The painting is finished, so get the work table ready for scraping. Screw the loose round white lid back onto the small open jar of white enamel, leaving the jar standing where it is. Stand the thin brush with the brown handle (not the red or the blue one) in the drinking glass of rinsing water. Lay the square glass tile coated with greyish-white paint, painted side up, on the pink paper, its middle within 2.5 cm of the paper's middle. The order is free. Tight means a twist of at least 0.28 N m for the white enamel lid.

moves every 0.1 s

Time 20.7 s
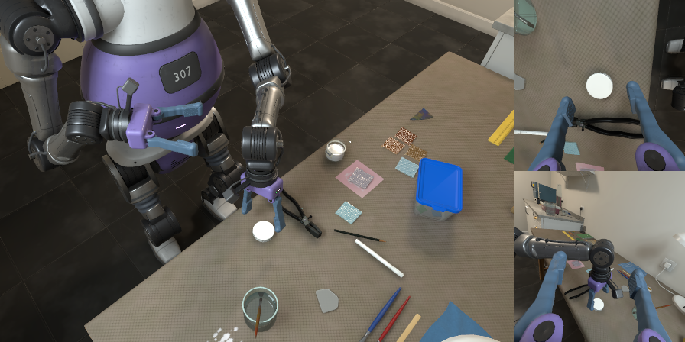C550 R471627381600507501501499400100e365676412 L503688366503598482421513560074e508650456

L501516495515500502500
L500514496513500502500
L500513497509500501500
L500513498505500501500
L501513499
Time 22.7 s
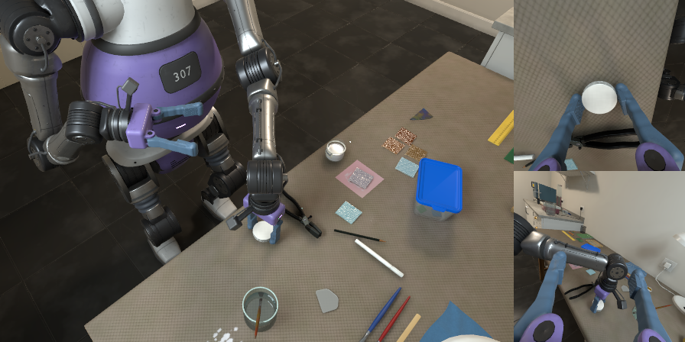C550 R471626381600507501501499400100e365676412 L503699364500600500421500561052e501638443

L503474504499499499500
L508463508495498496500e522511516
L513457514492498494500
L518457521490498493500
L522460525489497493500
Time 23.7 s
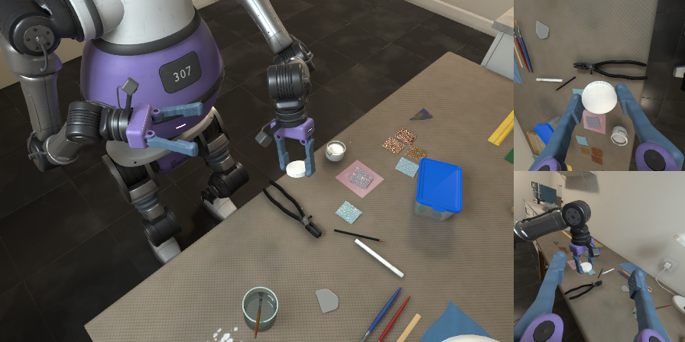C550 R471626381600507501501499400100e365676412 L525666390516594472420530552052e527653475

L534498542497500502500e519508544
L534500542497501504500
L534501542498501505500
L533503541499501506500
L532505541499501507500
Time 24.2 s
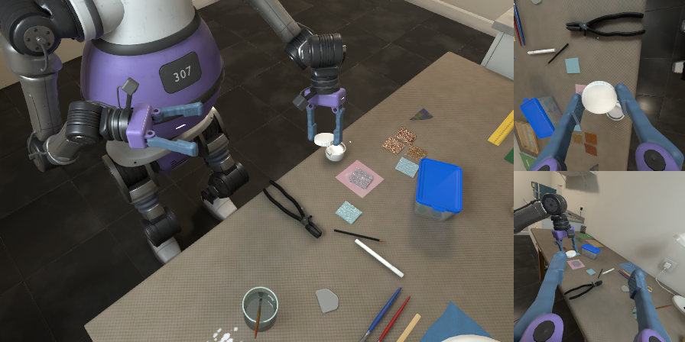C550 R471626381600507501501499400100e365676412 L544666413508594466418526552052e535656500

L532509541500502509500e508497542
L531513540501502510500e507495539
L529518538502502512500
L526521535502502513500
L520520526502501511500
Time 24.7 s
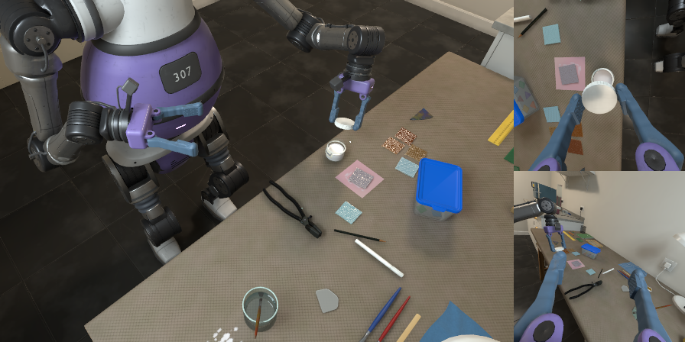C550 R471627381600507501501499400100e365676412 L560674435487594468417507555052e538655519

L513516517501501508500
L506509509501500504500
hold
L500500500
hold
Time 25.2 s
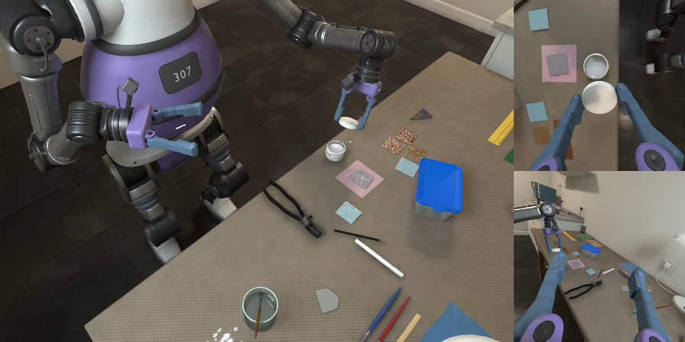C550 R471627381600507501501499400100e365676412 L564679439480593469417500556052e538654522

hold
L494502490503501498500
L487505481507501496500
L485507479508500494500
L486508481507500495500
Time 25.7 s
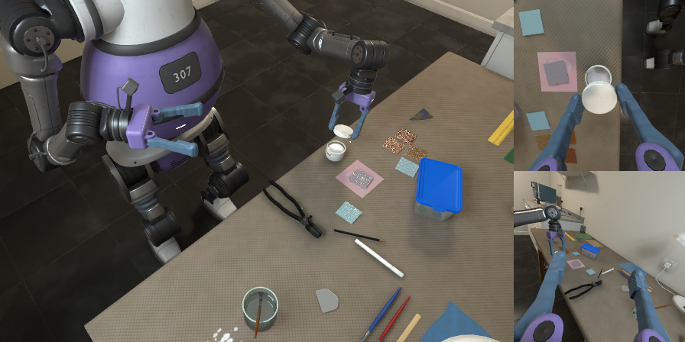C550 R471627381600507501501499400100e365676412 L559681432486597478417500556052e538655515

L490509486505500497500
L494510492
L497509496
L498508498
L498505497
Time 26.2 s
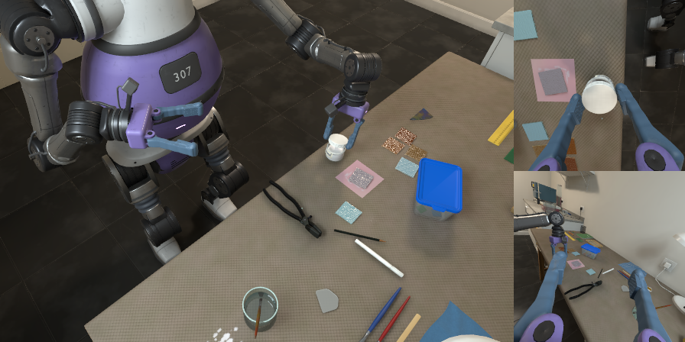C550 R471626381600507501501499400100e365676412 L556686428487597482417500556052e537656510

L497502496
L498501496505500497500
L499502498509500494500
L499504499512500492500
L500505500512500492500
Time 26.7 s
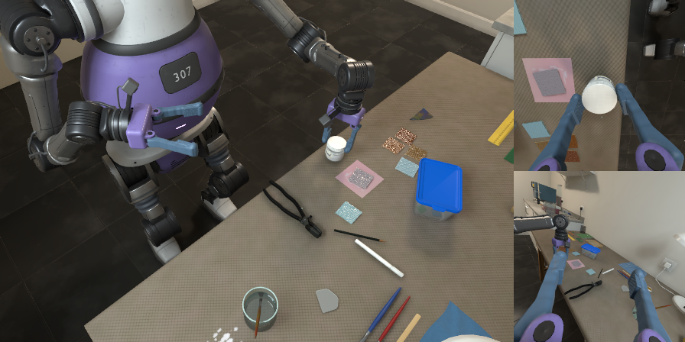C550 R471627381600507501501499400100e365676412 L555687427497600496417500556052e537655505

L500504500507500495500
L500504501
hold
hold
hold
L500505500
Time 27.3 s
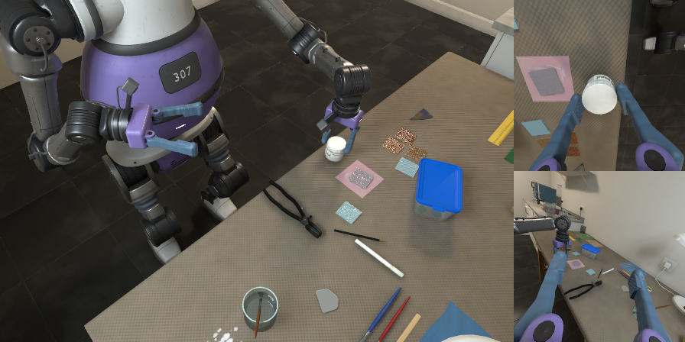C550 R471626381600507501501499400100e365676412 L555688427500600500417500556052e537655502

L500508500
L500509499
L500511499500502500500
L500511499500513500500
L500511499500526500500
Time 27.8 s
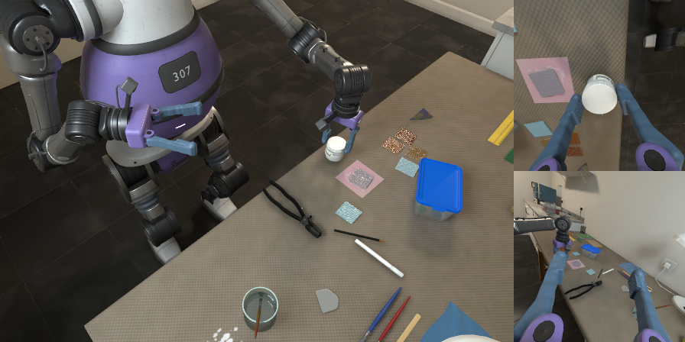C550 R471626382600507501501499400100e365676412 L555688427500600500422500563052e538654503

L500511499500538500500
L500511499500547500500e511488507
L500511499500550500500e512487507
L500511499500551501500
L500510498500551501500
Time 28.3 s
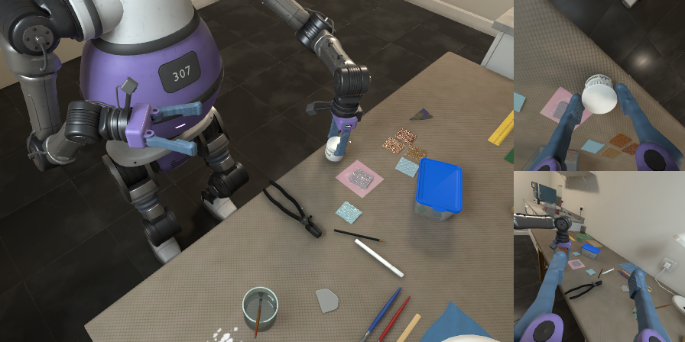C550 R471626382600507501501499400100e365676412 L555688427501600500496500600052e544647505

L500510498500551501500
L500510498500551501500
L499510498500551501500
L499510498500551501500
L499510498500551501500
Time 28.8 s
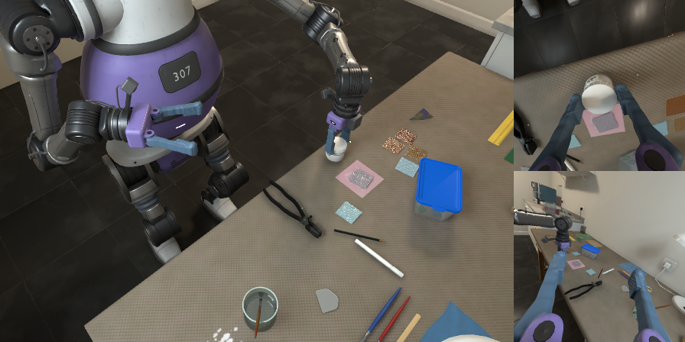C550 R471626382600507501501499400100e365676412 L555688427501600501579499561052e549641506

L498510498499551501500
L498510498499551501500
L498510498500551501500
L498510498500552501500
L497510499500551501500e505491500
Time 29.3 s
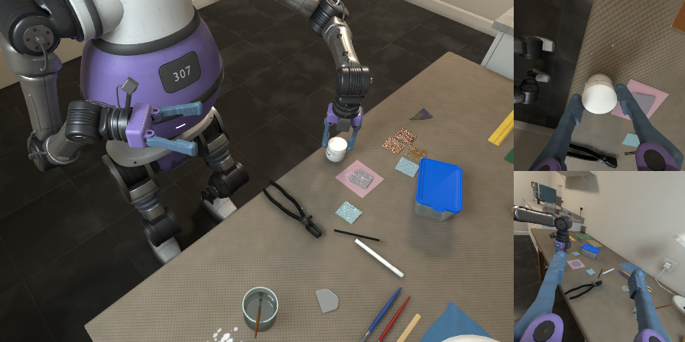C550 R471626382600507501501499400100e365676412 L556688427501600500595499470052e552636507

L497510499500551501500
L496509500501552501500
L496509501501550501500
L496509501501543501500
L496509501501533501500
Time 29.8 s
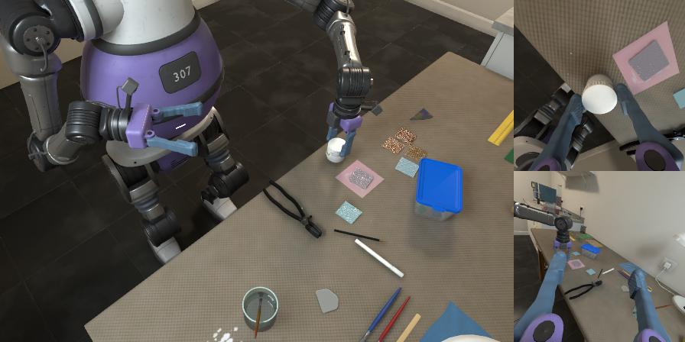C550 R471626381600507501501499400100e365676412 L556688427501600499535499406052e554631507

L496505502501519501500
L496502503501507501516
hold
hold
L500500500
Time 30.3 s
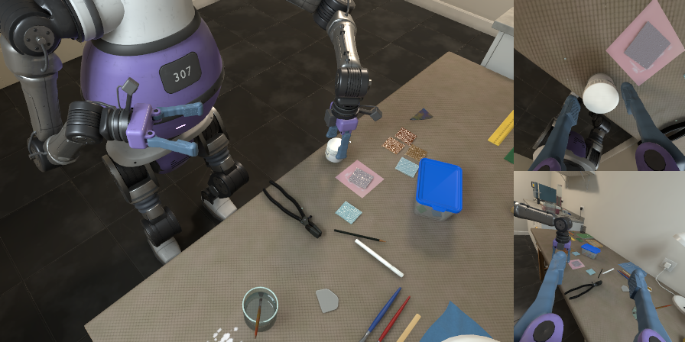C550 R471626381600507501501499400100e365676412 L555689427500600500519500402068e554631507

L500498500
L500491500
L501486500
L501490501
L500497501
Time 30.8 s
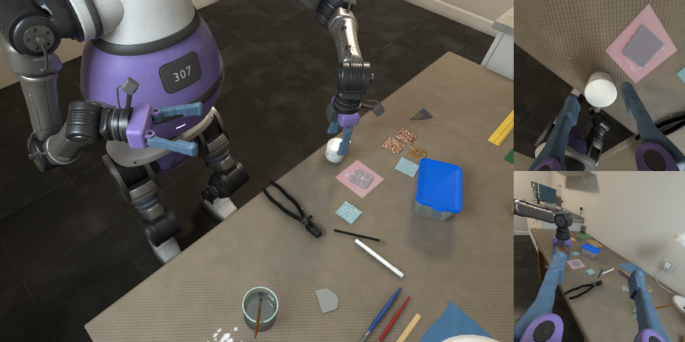C550 R471626381600507501501499400100e365676412 L555685427500600500519500402068e555629507

hold
L500500499500500500490
hold
L500499500
hold
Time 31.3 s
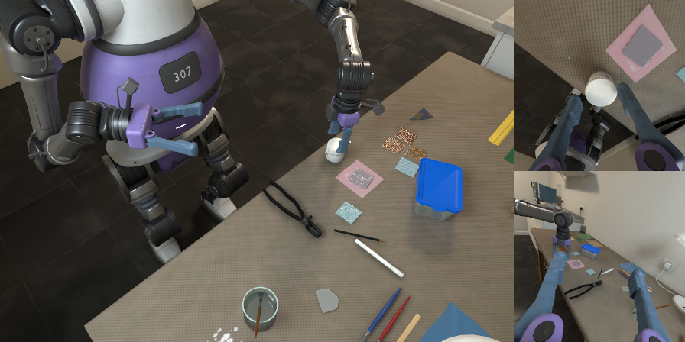C550 R471626381600507501501499400100e365676412 L555684427500600500519500402058e555629507

hold
L500501500500500500472
hold
hold
hold
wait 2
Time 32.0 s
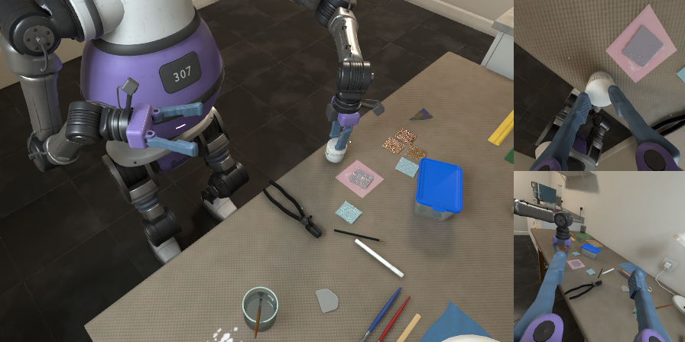C550 R471626381600507501501499400100e365676412 L555684427500600500519500402030e555629507

L500503499
L499508497
L499510497500499500500
L500510499
L500513499499504501500
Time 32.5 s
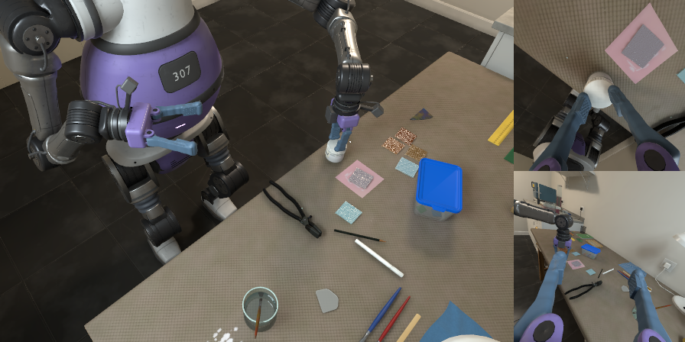C550 R471626382600507501501499400100e365676412 L555686427500600500519500402030e555630507

L500516499500512501500
L500518499500517500500
L500520498500519500500
L500521498500519501500
L499521498500519501500
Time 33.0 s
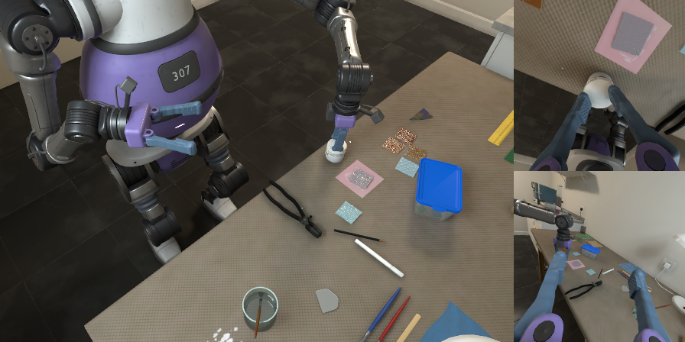C550 R471626382600506501501499400100e365676412 L555686427500600500487500401030e555629506

L499521498500519501500
L499521498500519501500
L499521498500519501500
L499522498500519501500
L499521498500519501500
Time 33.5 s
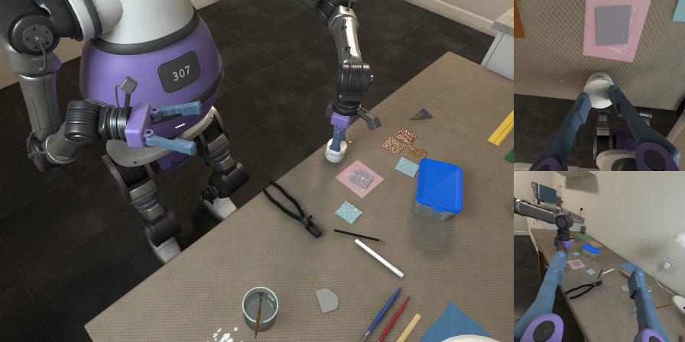C550 R471626382600507501501499400100e365676412 L555686427500600500454500411030e556628506

L499521498500520501500
L499521498500520501500
L499522498500519501500
L498522498500519501500
L498522498500520501500
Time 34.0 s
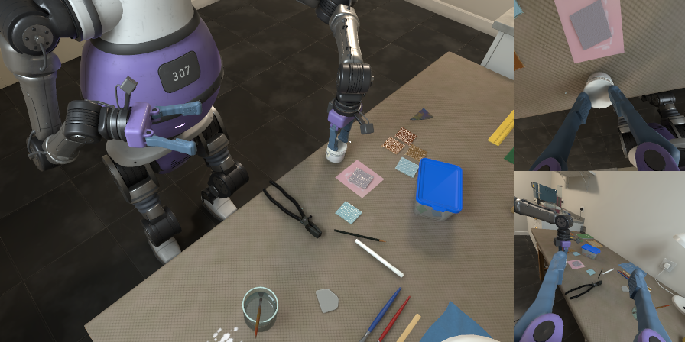C550 R471626382600507501501499400100e365676412 L556686427501600500426500432030e556626506

L497522499500520501500
L497522500500520501500
L497522500501516501500
L497522501501509501500
hold
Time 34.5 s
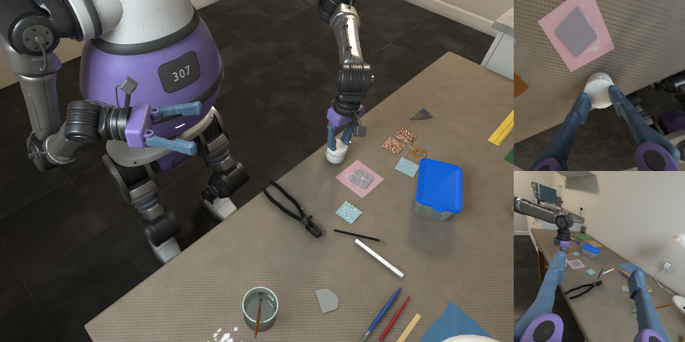C550 R471626382600507501501499400100e365676412 L556686426501600499413500451030e557626506

hold
L497524502
L497526503501503501500
L497526503501509501500
L497526502502516501500
L497526502502519501500
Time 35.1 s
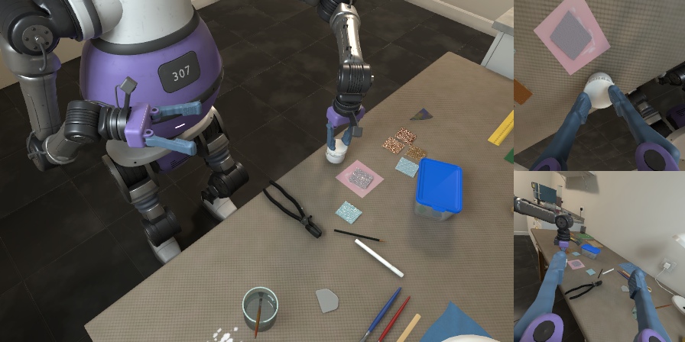C550 R471626382600506501501499400100e365676412 L556686426501600499407500464030e557625506

L497526502501518501500
L497526503501512501500
hold
hold
L497514504
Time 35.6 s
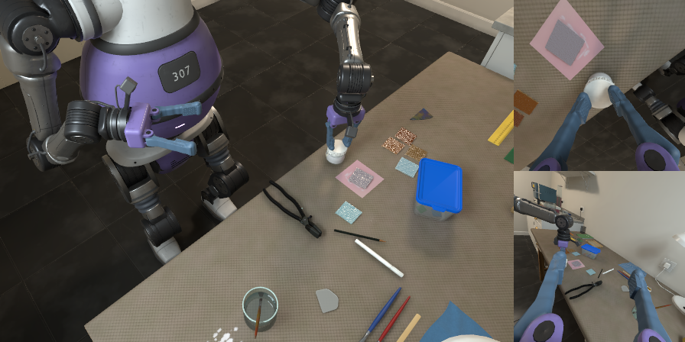C550 R471626382600507501501499400100e365676412 L556686425501600498403500476030e557625506

L496501503502502501503
L495483505501502500500
L492465507498501498514
L486461514493500494500
L480468522490500491511
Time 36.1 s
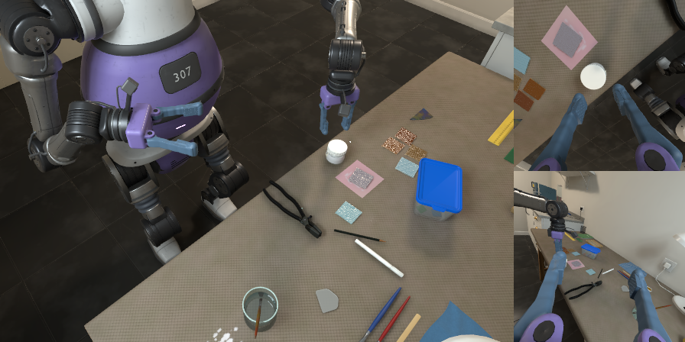C550 R471626381600507501501499400100e365676412 L551672431507599492403505477049e559620512

L478472526489500490500
L479475524490500491505
L483481518493500494500
L489488512495500496500
L495495506
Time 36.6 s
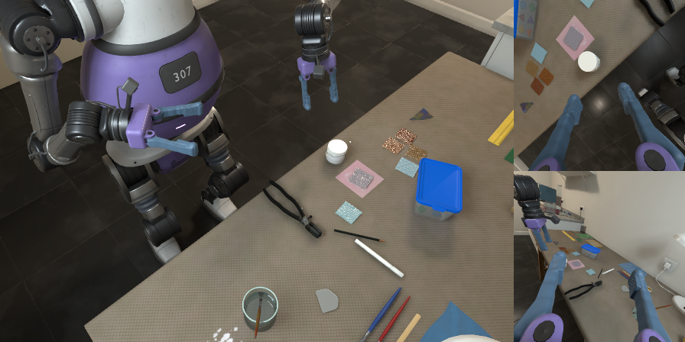C550 R471626381600507501501499400100e365676412 L542661441520595477404514475060e558615528

hold
hold
hold
hold
hold
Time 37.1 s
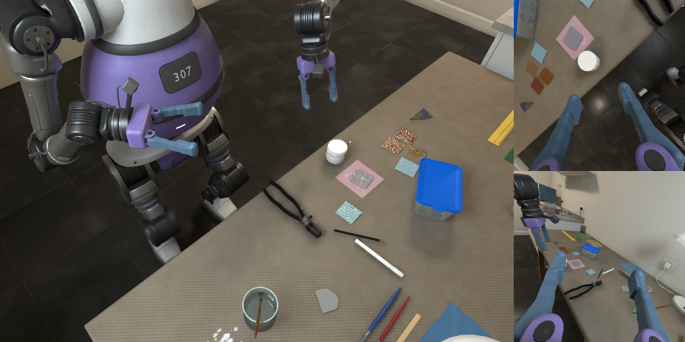C550 R471626381600507501501499400100e365676412 L542661441520595477404514475060e558615529

hold
hold
hold
hold
hold
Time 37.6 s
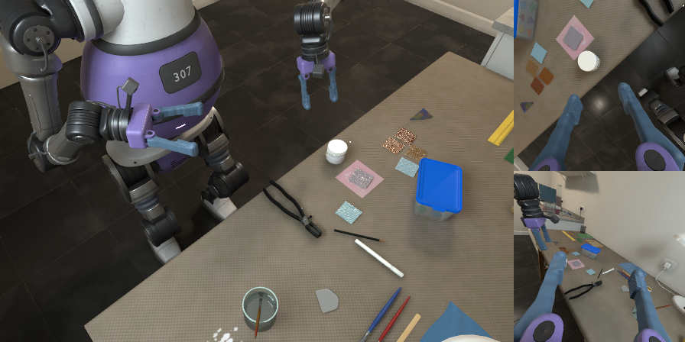C550 R471626381600507501501499400100e365676412 L542661441520595477404514475060e558615528

done
